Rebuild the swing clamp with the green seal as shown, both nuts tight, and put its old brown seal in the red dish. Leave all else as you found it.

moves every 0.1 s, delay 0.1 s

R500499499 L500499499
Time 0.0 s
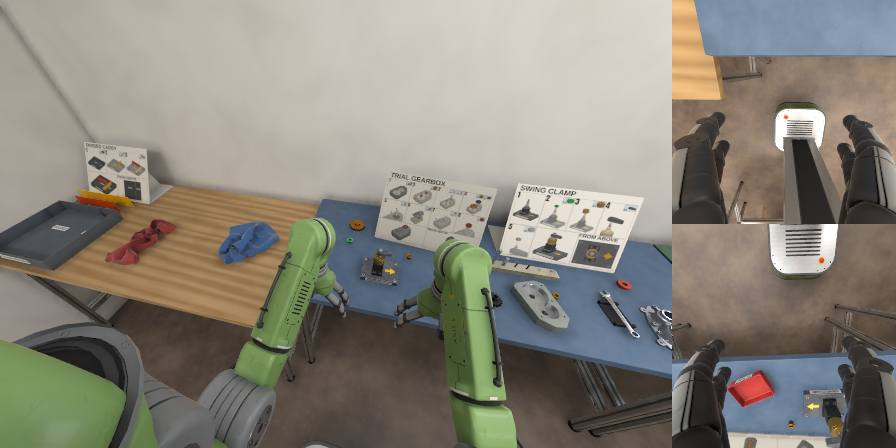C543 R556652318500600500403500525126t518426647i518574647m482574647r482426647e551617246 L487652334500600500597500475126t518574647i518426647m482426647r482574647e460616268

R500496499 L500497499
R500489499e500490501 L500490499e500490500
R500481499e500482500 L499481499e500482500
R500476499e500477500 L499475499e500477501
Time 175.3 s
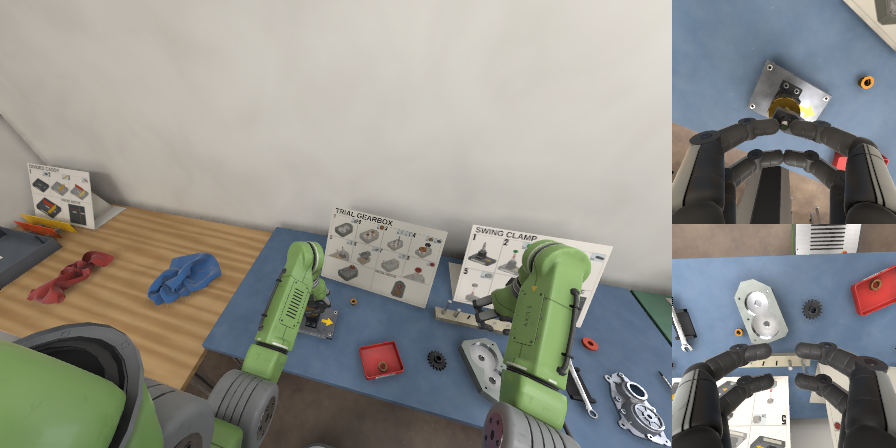C543 R601653319500600500403500525022t518481631i518519630m482519630r482481631e565616255 L480680345500600500598500521010t518513630i518487631m482492630r482507630e459627271

Lt500508501i500493500m500490500r500510500
Lt500506500i500495500m500491501r500510501
Lt500502500i500498500
Lm500497501
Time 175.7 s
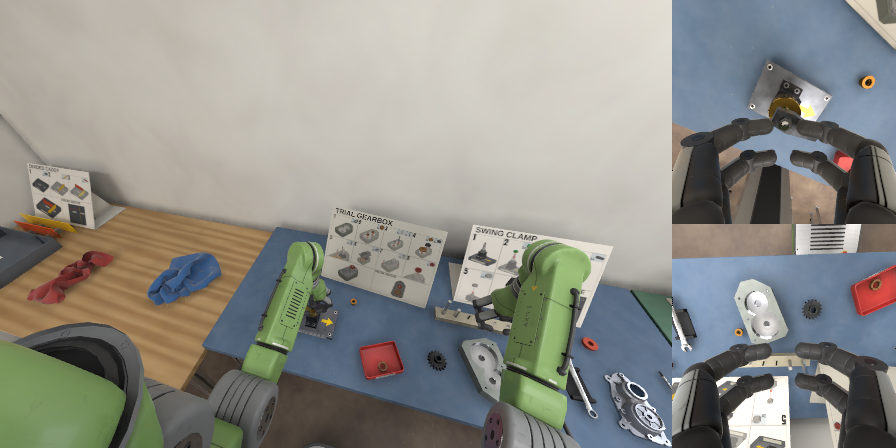C543 R601653318500600500403500525022t518481631i518519630m482519630r482481631e565616255 L480680345500600500598500520023t518520630i518481631m482484630r482516630e459627271

hold
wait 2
R502499499500493500500 L500495499
R505499498500484500500 L499491499
R511499497500469500500 L499484499
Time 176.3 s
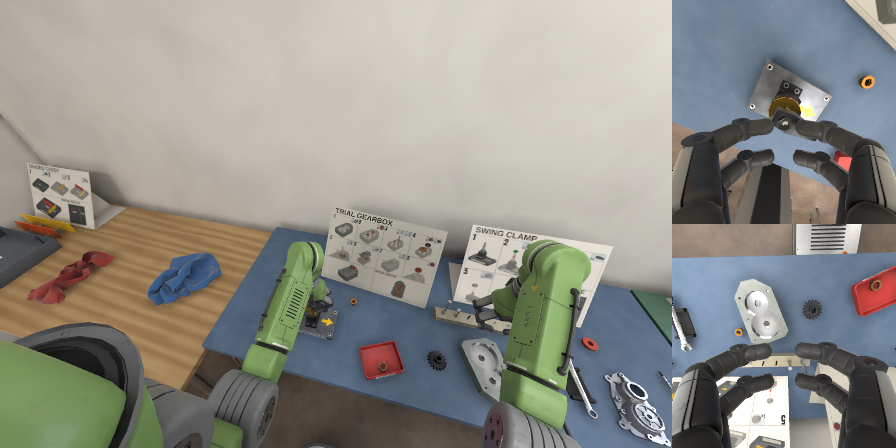C543 R601653318500600500402500522022t518481631i518519630m482519630r482481631e565616255 L480679345500600500598500520021t518518630i518482631m482482630r482518630e459626271

R516499497500457500500 L499480499
R523499496501448500500 L500481499
R528499495501445500500 L500487499
R534500494501443500500 L500494499
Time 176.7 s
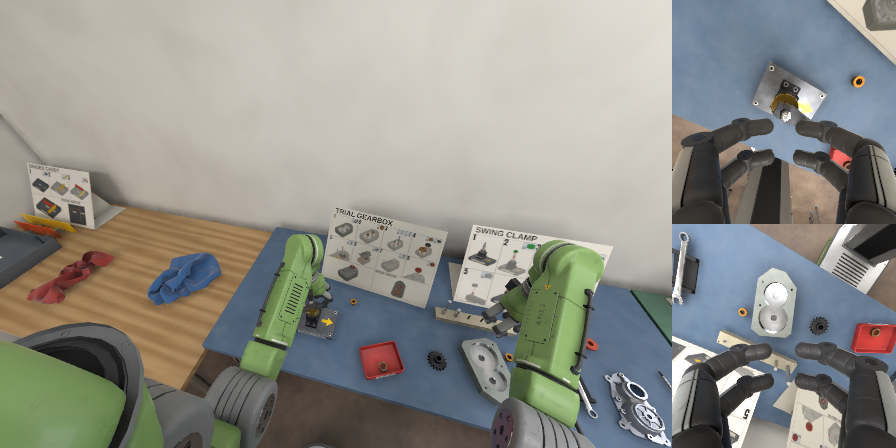C543 R607653318500600500406500467022t518481631i518519630m482519630r482481631e567612255 L480672345500600501598500521021t518518630i518482631m482482630r482518630e459624271

R538499495501443499500e518490507
R540499494500444499500e520491508
R540500494500444499500e521488507 Le500500501
R540503494501443499500
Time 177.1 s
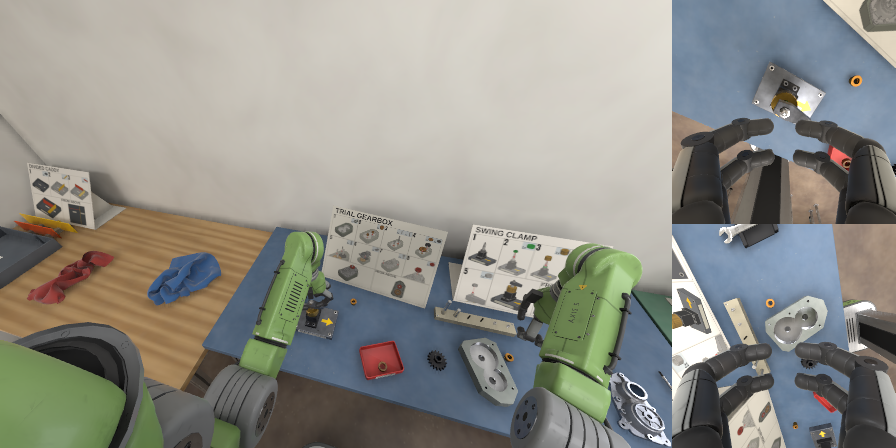C543 R622653316499600500458499409022t518481631i518519630m482519630r482481631e575607258 L480671345500600500598500521021t518518630i518482631m482482630r482518630e459623272

R539510494501443499500
R536522494501444499500e521502506
R532534494501444499500e519509505
R526543495501445499500
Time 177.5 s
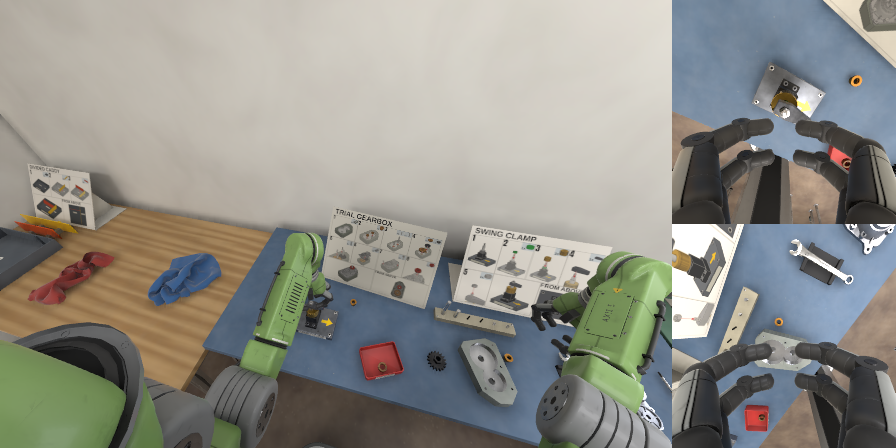C543 R639658314499600500536500407022t518481631i518519630m482519630r482481631e584604260 L480671345500600500598500521021t518518630i518482631m482482630r482518630e459623272

R520542497501449499500
R512533498501462499500
R506521498501475499500
R502510498501488499500
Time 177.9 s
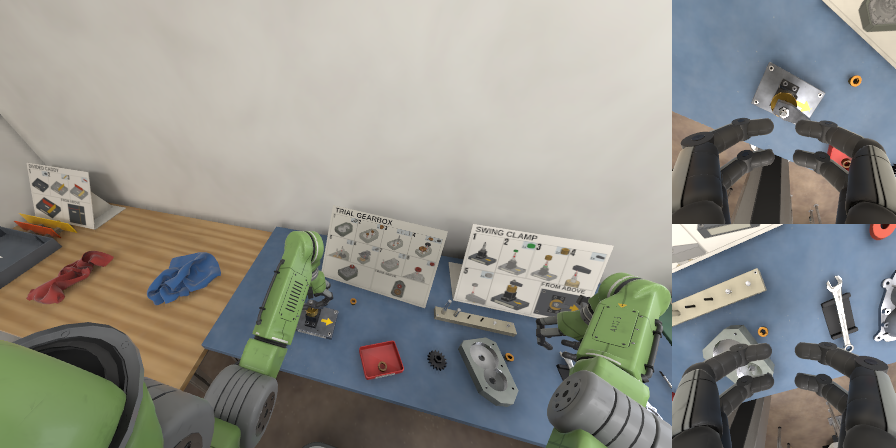C543 R647674312499600500587501451022t518481631i518519630m482519630r482481631e589606262 L480670345500600500598500520021t518518630i518482631m482482630r482518630e458623272

hold
hold
hold
hold
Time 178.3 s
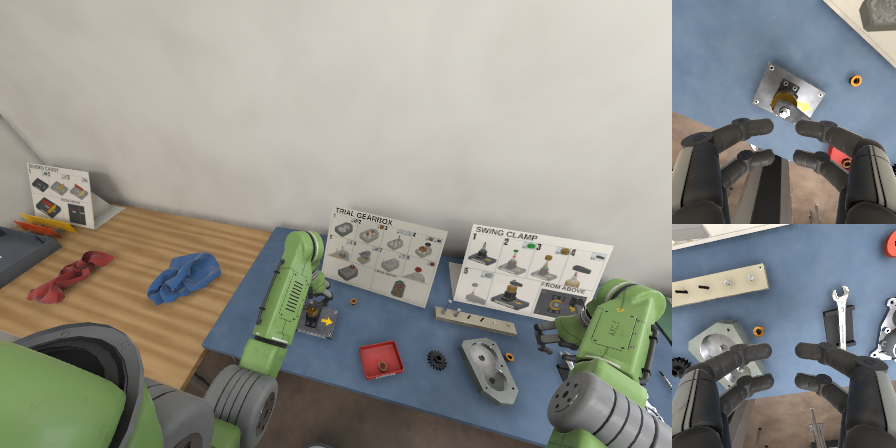C543 R648676312499600500592501461022t518481631i518519630m482519630r482481631e590607262 L480670345500600500598500520021t518518630i518482631m482482630r482518630e459623272

hold
hold
R498498499
hold
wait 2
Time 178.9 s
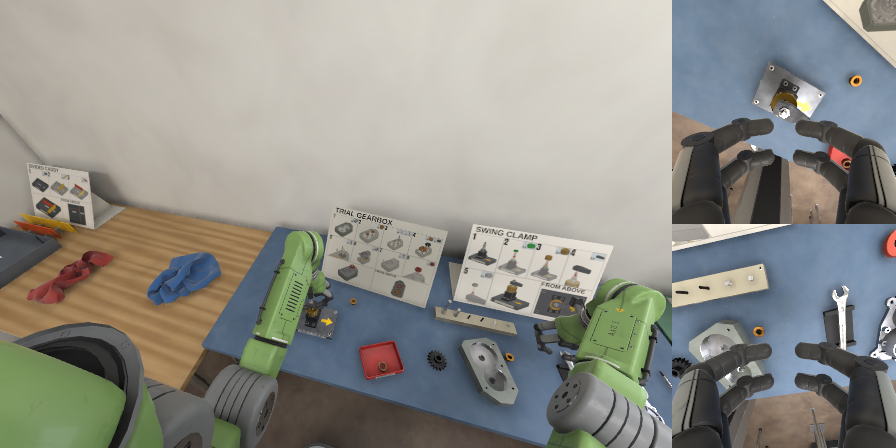C543 R648676312500600500592500461022t518481631i518519630m482519630r482481631e590607262 L480670345500600500598500520021t518518630i518482631m482482630r482518630e459623272

B499497500
B498487500
B495473500
R503500497500500500500 B493460500
B492453500
